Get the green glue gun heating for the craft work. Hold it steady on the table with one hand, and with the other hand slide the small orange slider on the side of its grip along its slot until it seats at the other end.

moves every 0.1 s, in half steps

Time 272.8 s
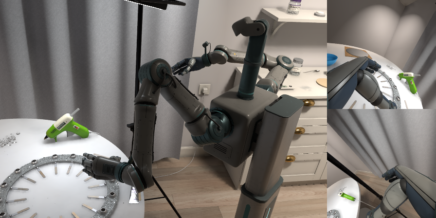C530 R532666625425547453459522588093t515490622i521603619m504605623r487605619l472601598e663656638 L462692481476544587597515519093t515510622i521397619m504395623r487394619l472398598e504617501

hold
Rt507504501i500503499m500501500
Rt534523501i501509496m500510498r500504498
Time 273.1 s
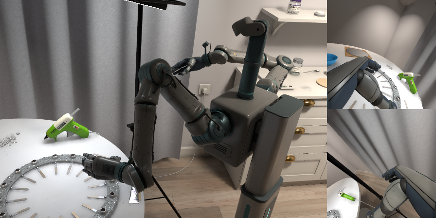C530 R532666625425547453459522588093t516491622i521604619m504605623r487605619l472601598e663656638 L462692481476544587597515519093t515510622i521397619m504395623r487394619l472398598e504617501

Rt556553489i503523487m500522492r498514493l497504497
Rt551578469i505529479m500531485r497523486l494509493
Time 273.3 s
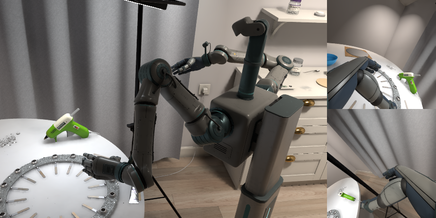C530 R532666625425547453459522588088t549511623i522614614m504615621r487610617l471602598e663656638 L462692481476544587597515519093t515510622i521397619m504395623r487394619l472398598e504617501

Rt515587455i504526478m501534477r496529478l491515487
Rt488564462r497520483l492515485
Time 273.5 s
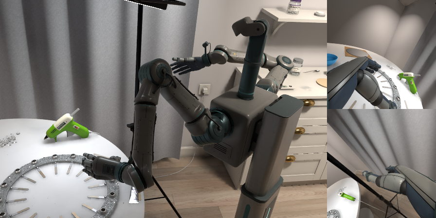C530 R532666625425547453459522588053t580568595i526634600m504638608r485629606l466611592e663656638 L462692481476544587597515519093t515510622i521397619m504395623r487394619l472398598e504617501

Rt478535479i501503497m500509492l495506494
Rt487511495i501498503m500499501r499505494l498502498
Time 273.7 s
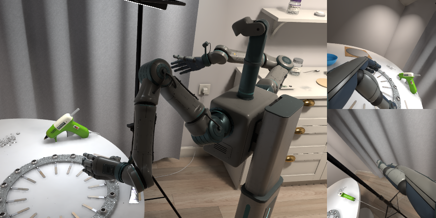C530 R532666625425547453459522588030t564598577i526639594m505648599r483638596l462619584e663656638 L462692481476544587597515519093t515510622i521397619m504395623r487394619l472398598e504617501

Rt492499505i501490510m500478516r500493507l499499501
Rt491489513i502484514m500426521r502450524l502478515
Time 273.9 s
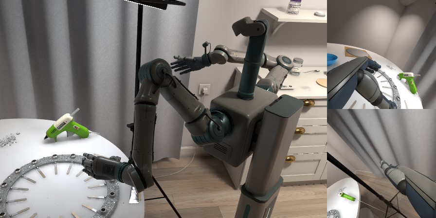C530 R532666625425547453459522588023t558601577i527635598m504642605r483639596l461618585e663656638 L462692481476544587597515519093t515510622i521397619m504395623r487394619l472398598e504617501

Rt484483516i503483513m501393487r506404506l511438515
Rt479481513i502482511m501409458r508403471l518420490
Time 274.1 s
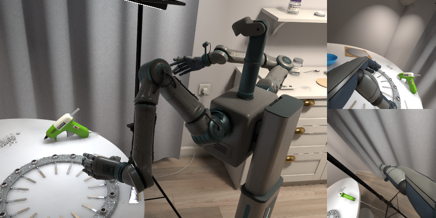C530 R532666625425547453459522588000t550591588i529623608m504576622r490589619l465593601e663656638 L462692481476544587597515519093t515510622i521397619m504395623r487394619l472398598e504617501

Rt483488506i500487507r501437454l515435468
Rt490494501r501477463l512471468
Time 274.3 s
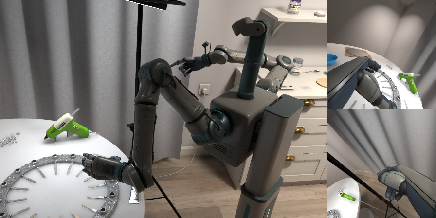C530 R532666625425547453459522588000t536581594i529613614m505531583r489532586l476536585e663656638 L462692481476544587597515519093t515510622i521397619m504395623r487394619l472398598e504617501

Rt496497501m500497491l506493485
Rt500498501m500499496r501499493l502499496 Lt500499500i500501500m500501500r500501500l500501500
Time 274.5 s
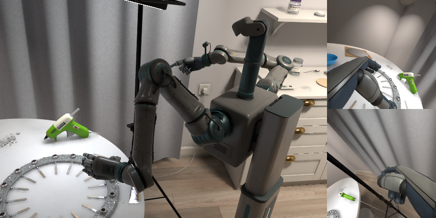C530 R532666625425547453459522588000t533580594i529611615m505529576r491527572l480530570e663656638 L462692481476544587597515519093t515510622i521397619m504395623r487394619l472398598e504617501

R496504497502496499500t500498501l501499497 L498512508497500504500t500495501i500502501r500504500l500502501
R493510492506492499500 L490530519495500512500t500480503i500509503m500506501l500502501
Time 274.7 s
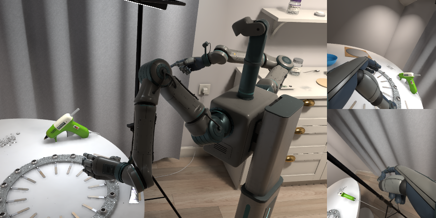C530 R532666624426547453458522588000t533579595i529611615m505529574r492526570l480529569e663655638 L462692482475544586597517519093t515508622i521398619m504396623r487396620l472400599e504617501

R485518485511486499500t500499500l502500497 L482548535491502521500t500493501i500503501m500502500
R480524479515482499500l502500497e482492510 L476560547485502527500t501480500i500509502m500507500
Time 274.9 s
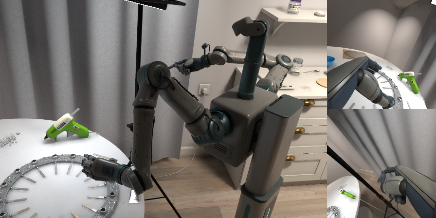C530 R531668623428549451454519587000t533578595i529611615m505529574r492526569l481529567e662654638 L460697485473545585595525518082t515497624i521403621m504399623r488398619l472400599e503618498

R479528478517480498500e479492512 L472560557481502528500t500509497i500497499m500500499l500501501
R479528475517478498500l501500498e478486510 L469552560480502529500t500510498
